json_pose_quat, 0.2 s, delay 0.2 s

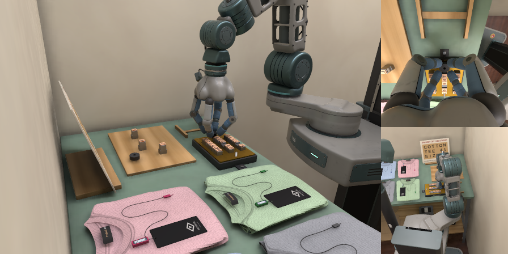R 442 -16 47, 0 0 -100, -86 50 0, 24, tips 0 -21 156, 21 0 156, 0 23 156, -22 0 156. Base. Camera 650 702 353, -18 -91 -37, -98 19 2
{"arm": {"position": [0.442, -0.016, 0.047], "rotation": [0.002, 0.499, -0.867, 0.001], "gripper": 0.024, "thumb": [0.000, -0.021, 0.156], "index": [0.021, 0.000, 0.156], "middle": [0.000, 0.023, 0.156], "ring": [-0.022, 0.000, 0.156]}, "base": [0.000, 0.000, 0.000]}

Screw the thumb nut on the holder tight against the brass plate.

{"arm": {"position": [0.442, -0.015, 0.059], "rotation": [0.002, 0.557, -0.830, 0.001], "gripper": 0.027, "thumb": [0.000, -0.024, 0.157], "index": [0.023, 0.000, 0.157], "middle": [0.000, 0.024, 0.157], "ring": [-0.023, 0.000, 0.157]}}
